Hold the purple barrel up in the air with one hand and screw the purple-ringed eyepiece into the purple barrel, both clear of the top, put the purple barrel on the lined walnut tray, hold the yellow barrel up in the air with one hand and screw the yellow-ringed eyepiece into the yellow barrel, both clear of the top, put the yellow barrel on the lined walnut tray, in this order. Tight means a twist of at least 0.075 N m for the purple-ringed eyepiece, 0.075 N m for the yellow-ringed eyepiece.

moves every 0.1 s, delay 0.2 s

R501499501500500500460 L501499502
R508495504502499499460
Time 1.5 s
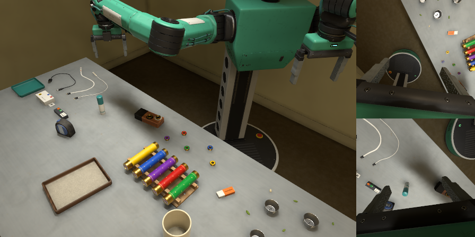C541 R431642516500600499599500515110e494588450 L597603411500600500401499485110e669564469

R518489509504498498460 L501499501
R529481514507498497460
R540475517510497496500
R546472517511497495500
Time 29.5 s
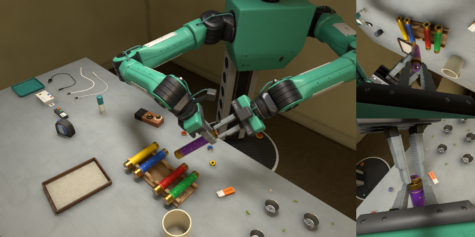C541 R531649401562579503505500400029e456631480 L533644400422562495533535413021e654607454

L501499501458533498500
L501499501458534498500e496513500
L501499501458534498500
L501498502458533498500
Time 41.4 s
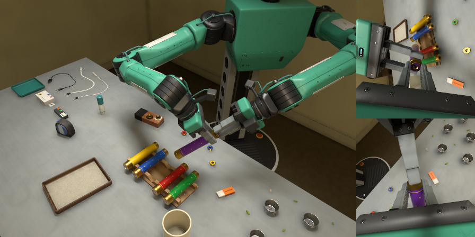C541 R531649401561579503506500400029e456631480 L533644400422562495561579507021e653598455

L500499501458534498500
L501499501458534498500
L501499501458533499500e499513499
L501498502458533499500
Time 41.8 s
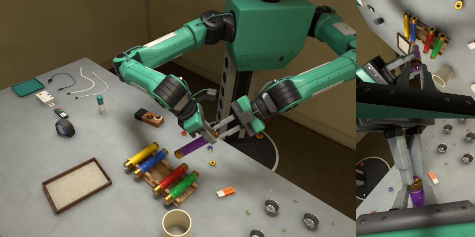C541 R531649401561579503505500400029e456631480 L533644400422562496547555431021e654605454

L501498502458533498500
L501498501458534498500
L501499501458534498500
L501499501457533498500
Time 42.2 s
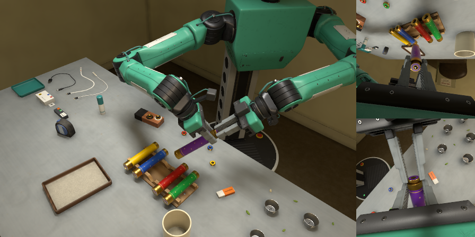C541 R531649401562579503505500400029e456631480 L533644401421562495503496400021e655610454

L501499501457533498500
L501498501458533498500
L501498501458533498500
L501499501457533498500
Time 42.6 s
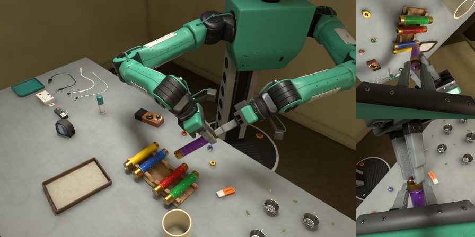C541 R531649401562579503505500400029e456632480 L533644400421561496456439434021e654616454

L501499501457533498500
L501498501457533498500
L501498501458533498500
L501498501461531498510
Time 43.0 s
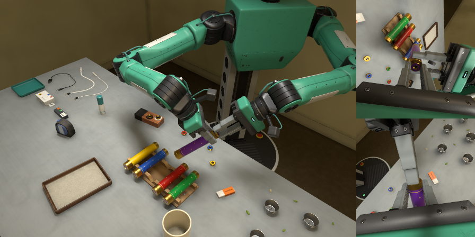C541 R531649401561579503505500400029e456631480 L533644400421561496439422511021e654621454

L501498501475519499500
hold
L500499502499501500500
hold
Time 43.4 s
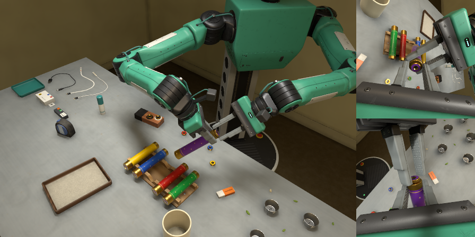C541 R531649401562579503506500400029e456632480 L533644400421561495451441564031e653623454

hold
L501499502
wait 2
L501499502518486501500
L501499502536471502500
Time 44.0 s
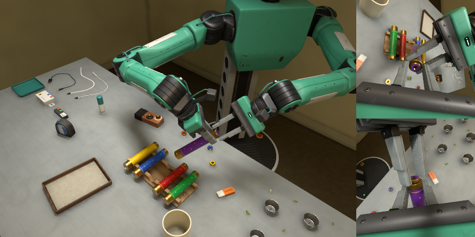C541 R531649401562579503506500400029e456632480 L533644400421561496451441564031e653624454

L501498501541467502500e498489499
L501498501542467502500
L502498501542467503500
L502499502542467503500
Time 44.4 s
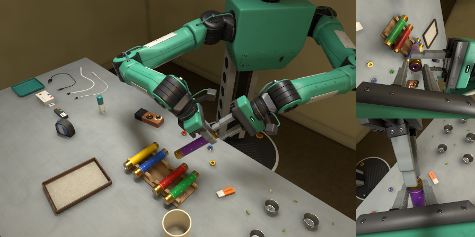C541 R531649401562579503506500400029e456632480 L533644400421562495438422514031e653621454

L501499502542467502500
L501499502542467502500
L501498501542466503500
L501498501542466503500
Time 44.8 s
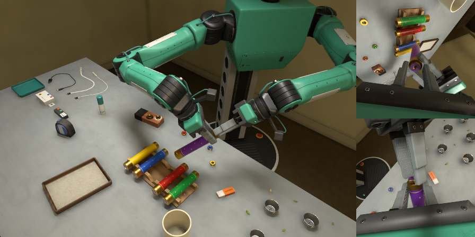C541 R531649401562579503506500400029e456632480 L533644400421562496459443429031e654617454

L501499502543467503500
L501499502543467502500e496487501
L501499501542467502500
L501498502541467502500
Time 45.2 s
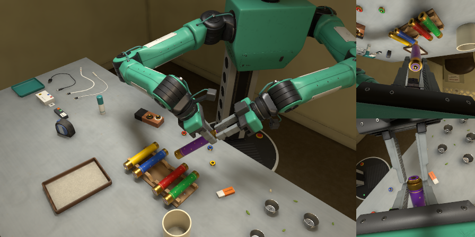C541 R531649401562579503506500400029e456632480 L533644400421561496507502400031e654613454

L501499502542467502500
L501498501542467503500
L501499502542467503500
L501499502542467502500
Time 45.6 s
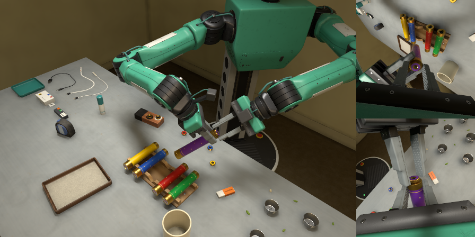C541 R531649401562579503506500400029e456631480 L533644400421561496550559436031e654606454

L501499502542467502500
L501499501542467502500
L501499501542467502500
L501498502542467502500
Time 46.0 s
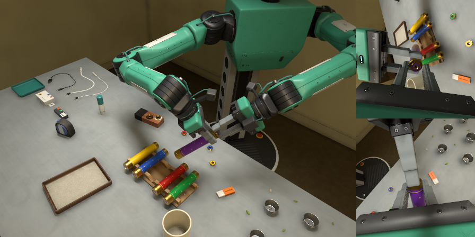C541 R531649401562579503506500400029e456631480 L533644400421561495560579514031e653600455

L501498502542467502500
L501499502539469502496
L501499501525481501500
L501499501509493501496
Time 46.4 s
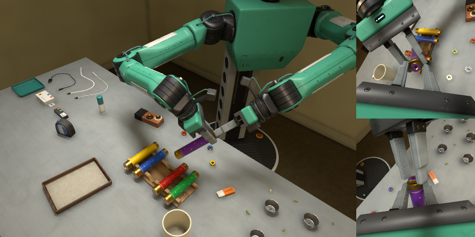C541 R531649401562579503506500400029e456631480 L533644400421562495532548582028e651594456

hold
L502498502499500500496
L501498502
L501499502500501500496
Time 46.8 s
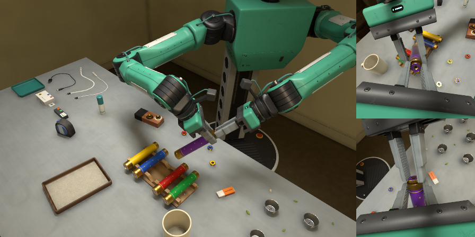C541 R531649401562579503506500400029e456631480 L533644400421561495521535591021e650592457

L501499501
L501499501500500500496
L501498501497502500500
L501498502481514499500
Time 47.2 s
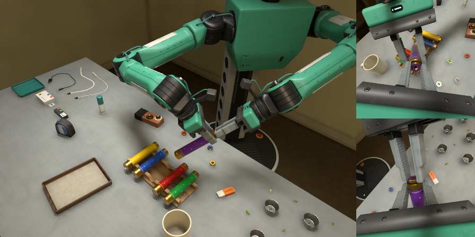C541 R531649401562579503505500400029e456631480 L533644400421561496522535591021e650592457

L501498502465527498500e501512497
L501499501459532498500
L501499501458533498500
L501499501458533498500
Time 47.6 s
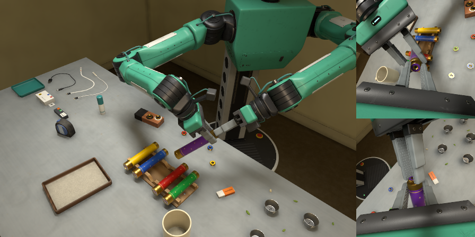C541 R531649401562579503506500400029e456631480 L533644400421562495545562564021e651594456

L501498501458533498500
L501498502458533498500
L501498502458533498500
L501499501457534498500
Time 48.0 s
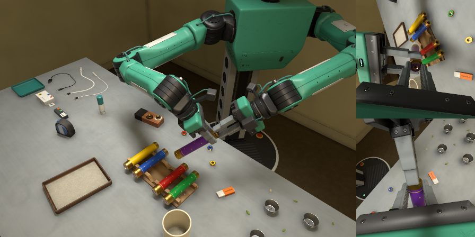C541 R531649401562579503505500400029e456631480 L533644400422562496562577487021e653601455

L501499501458534499500
L501498501458533499500
L501498501458533498500
L501498502458533498500
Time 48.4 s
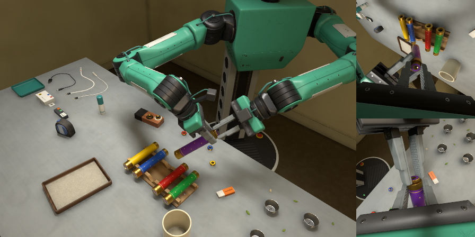C541 R531649401561579503505500400029e456631480 L532644400421562496538543418021e654608454

L501499502458534498500e497513500
L501499501458534498500
L501498501458533498500
L501498501457533498500
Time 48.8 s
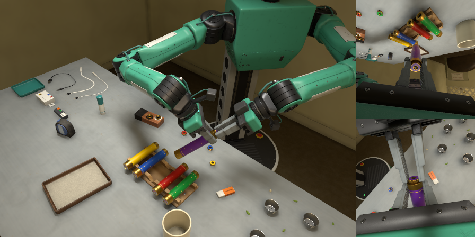C541 R531649401562579503505500400029e456631480 L533644400421562496490480403021e654613454

L501498501457534498500
L501498501458534498500
L501498501458533498500
L501498501457533498500
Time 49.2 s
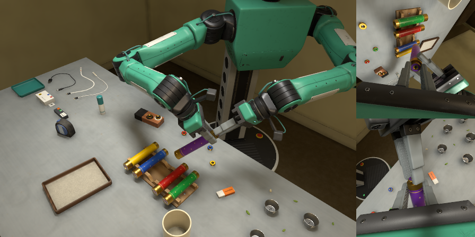C541 R531649401562579503505500400029e456631480 L532644400421562496452434442021e654618454

L501498501457533498500
L501498501458533498500
L501498501461531498510
L501498501475519499509
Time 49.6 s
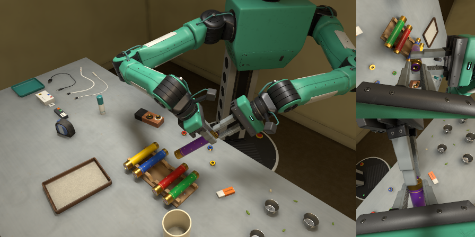C541 R531649401562579503505500400029e456631480 L532644400422562496440426531021e653622454

hold
hold
hold
L501499502
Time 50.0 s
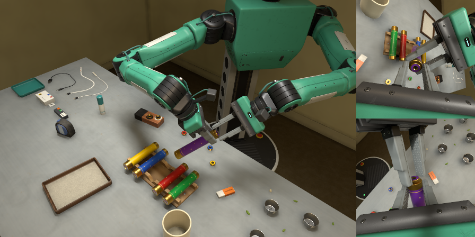C541 R531649401562579503506500400029e456631480 L533644400421562495450441564030e653624454

hold
L501499502
hold
L501499502503498501500
L501499502518486501500
L501498501534473502500
L501498501541468503500e499490499
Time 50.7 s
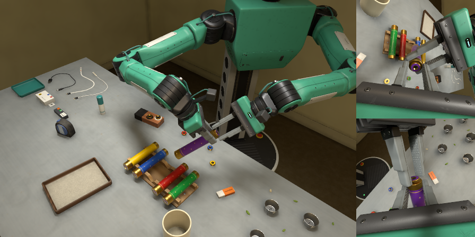C541 R531649401562579503506500400029e456631480 L533645400421561496448437558030e653624454

L501499502542467503500
L501499501542467502500
L501499501542467502500
L501498502542467502500
